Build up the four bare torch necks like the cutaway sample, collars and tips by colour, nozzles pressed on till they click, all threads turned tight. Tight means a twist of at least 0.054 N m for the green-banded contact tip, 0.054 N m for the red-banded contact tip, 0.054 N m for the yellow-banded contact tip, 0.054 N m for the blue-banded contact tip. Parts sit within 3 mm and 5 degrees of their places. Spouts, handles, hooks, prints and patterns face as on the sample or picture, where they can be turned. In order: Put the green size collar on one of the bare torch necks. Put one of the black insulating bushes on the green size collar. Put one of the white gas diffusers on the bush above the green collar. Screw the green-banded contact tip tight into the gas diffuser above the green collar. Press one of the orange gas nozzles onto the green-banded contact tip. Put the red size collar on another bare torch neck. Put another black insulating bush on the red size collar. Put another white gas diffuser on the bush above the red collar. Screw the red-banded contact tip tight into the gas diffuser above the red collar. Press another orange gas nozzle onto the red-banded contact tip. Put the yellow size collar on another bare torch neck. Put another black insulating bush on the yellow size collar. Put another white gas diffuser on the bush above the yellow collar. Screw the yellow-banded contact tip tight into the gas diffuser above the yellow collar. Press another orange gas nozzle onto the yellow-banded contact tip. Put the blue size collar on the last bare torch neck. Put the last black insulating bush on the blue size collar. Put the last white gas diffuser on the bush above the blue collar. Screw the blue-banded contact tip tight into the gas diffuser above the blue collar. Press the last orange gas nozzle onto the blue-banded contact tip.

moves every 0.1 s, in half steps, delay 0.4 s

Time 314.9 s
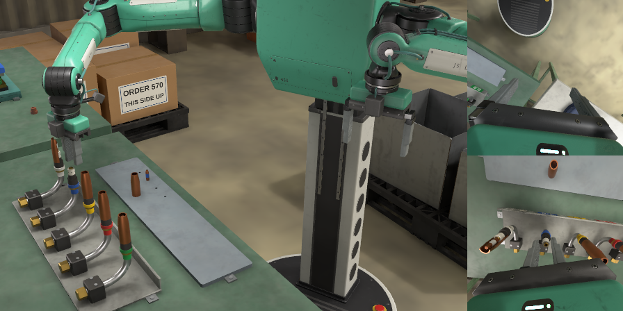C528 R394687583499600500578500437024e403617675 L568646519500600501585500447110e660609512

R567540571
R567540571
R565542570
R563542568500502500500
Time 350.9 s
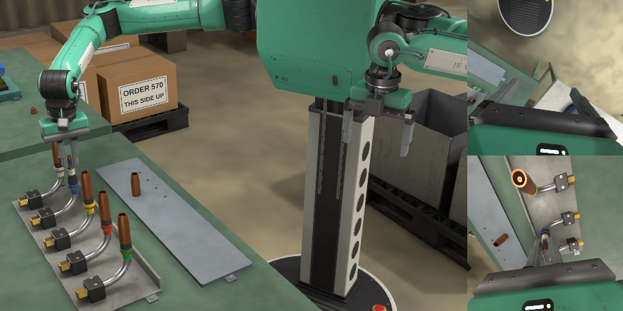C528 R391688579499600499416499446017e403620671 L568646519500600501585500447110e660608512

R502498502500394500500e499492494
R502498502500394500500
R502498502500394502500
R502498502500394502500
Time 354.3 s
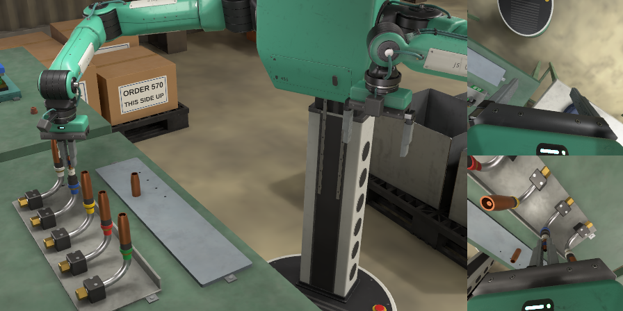C528 R391689579499600500401499512008e403620671 L568646519500600501585500447110e660608512

R502498502500568500500
R502498502500540500500
hold
hold
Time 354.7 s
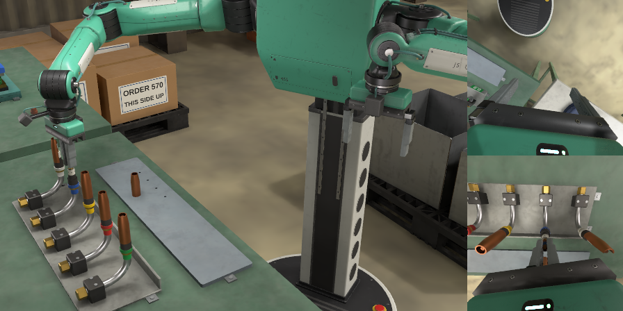C528 R391689579500600500436500576009e403621671 L568646519500600501585500447110e660608512

hold
R500498500498500500526
hold
hold
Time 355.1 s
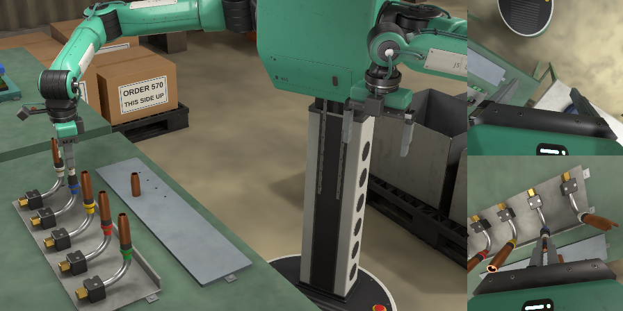C528 R391689579500600500463500593008e403621671 L568646519500600501585500447110e660608512

hold
R502492502
R503482504
R512474510
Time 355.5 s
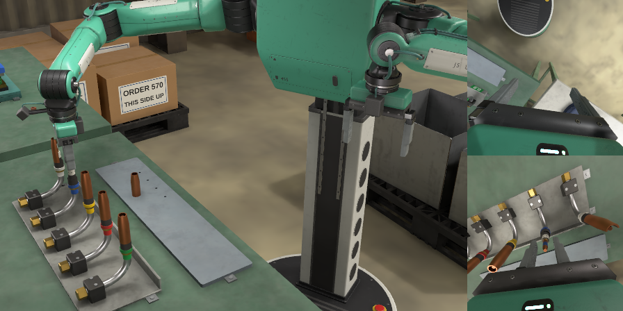C528 R391689579500600499463501593034e403621672 L568646519500600501585500447110e660608512

R528472519
R542482529500486500500
R549500536502460502500
R551516538502436502500
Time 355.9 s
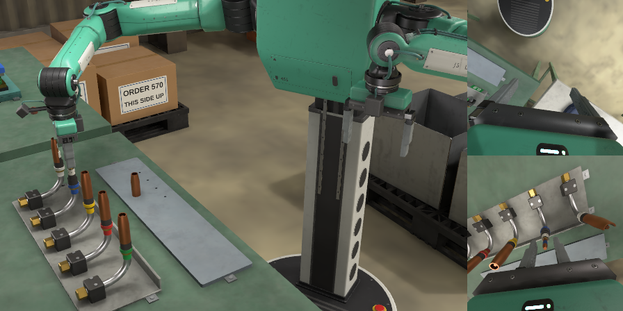C528 R391686579500600499463501593034e403621672 L568646519500600501585500447110e660608512

R549524534500422500500e504498524
R548526532500414498500e504498522
R546526532500412500500e504500522
R547526534500414500500e504500522
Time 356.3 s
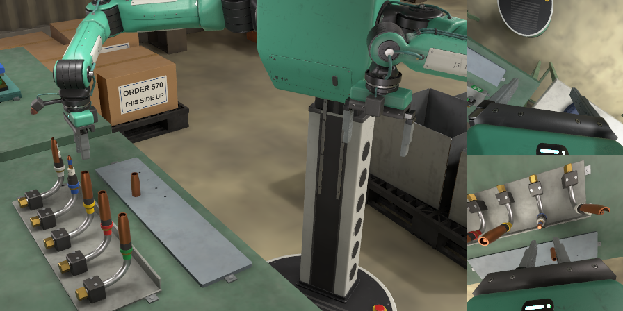C528 R400685585499600500445500584034e404619678 L568646519500600501585500447110e660608512

R547524534500414500500
R546526532500414500500
R546526532502414500500
R546530530500416500500
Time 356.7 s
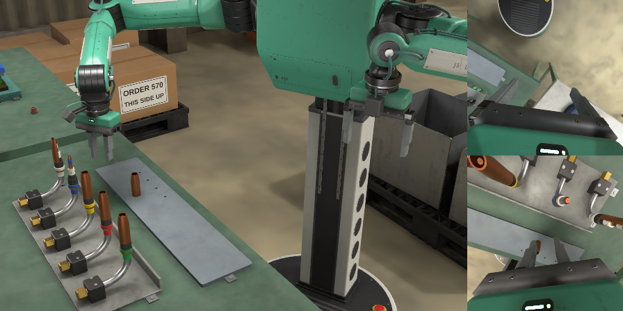C528 R410691592499600499406499535034e405619684 L568646519500600501585500447110e660608512

R542534529500424500500
R535536524500444500500
R523534516500472500500
R514526510
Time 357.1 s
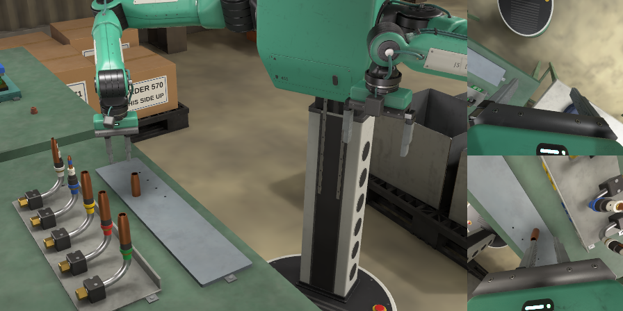C528 R420697599499600499404499471034e406619688 L568646519500600501585500447110e660608512

R507516505
R502508502
hold
hold
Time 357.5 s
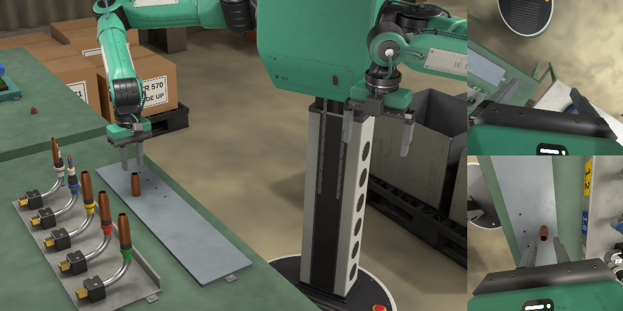C528 R426704603499600499419498441034e406621690 L568646519500600501585500447110e660608512

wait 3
R502510502
R502522502
R502540502
R500552502502500500500e496514478
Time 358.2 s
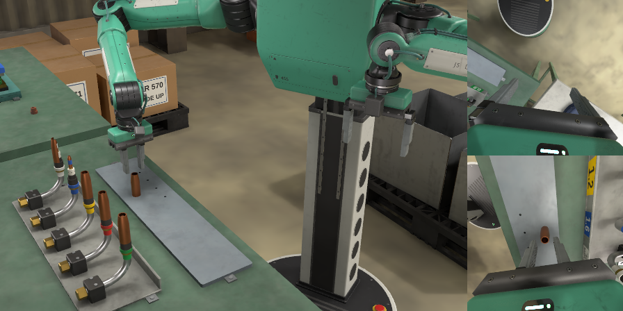C528 R426706603499600499419499441034e406622690 L568646519500600501585500447110e660608512

R502550502e496512476
R500538502
R503528504
R502516502
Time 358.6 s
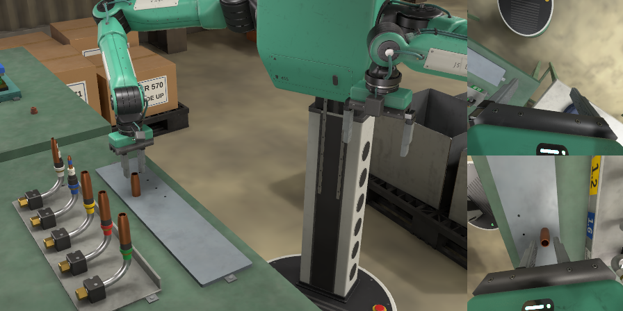C528 R426711603499600499419499441034e406623689 L568646519500600501585500447110e660608512

R500506500
hold
R502498502
hold
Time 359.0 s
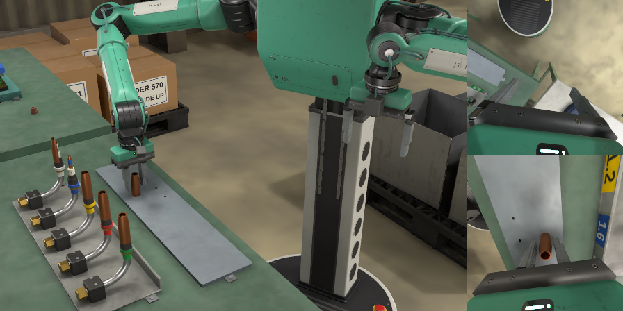C528 R427720604499600500419500441034e406626686 L568646519500600501585500447110e660608512

hold
hold
R500498502500500500465
hold
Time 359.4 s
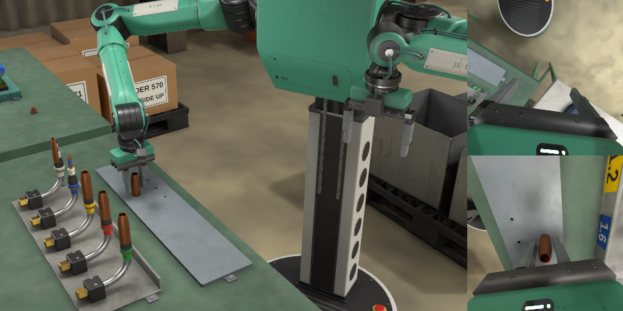C528 R426722603499600500419499441034e406626685 L568646519500600501585500447110e660608512

hold
hold
R502492500
R502482500
R498462498
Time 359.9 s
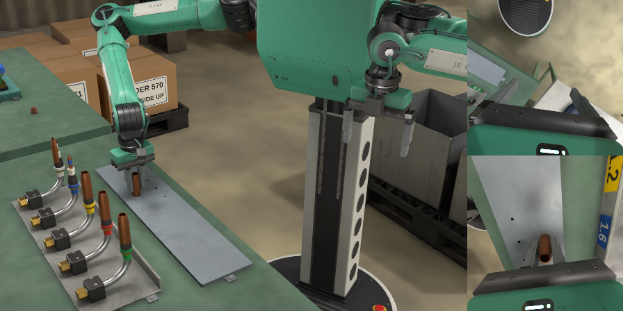C528 R426721604499600500419499441024e406626685 L568646519500600501585500447110e660608512

R489440494
R479426485500486498500
R468420477500464500500
R461424474500440500500
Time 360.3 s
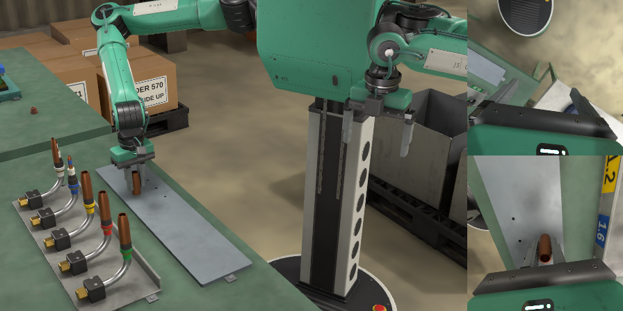C528 R426719603499600500419500441024e406626686 L568646519500600501585500447110e660608512

R458430471500422500500
R456436469500412500500
R454438468500408500500e494484475
R452440468500410500500e493484473
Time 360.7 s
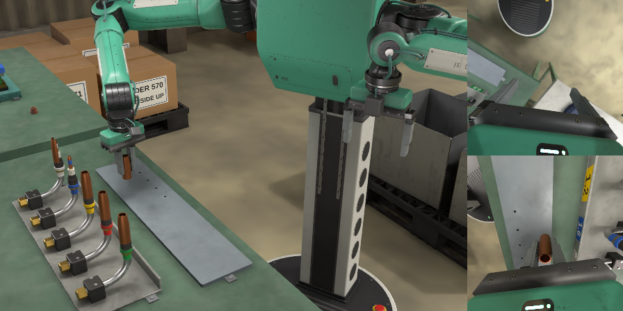C528 R421703600500600500431499428024e406621688 L568646519500600501585500447110e660608512

R452440468498410500500e494482475
R454442468498408500500
R452440468500408502500
R452444468500414502500
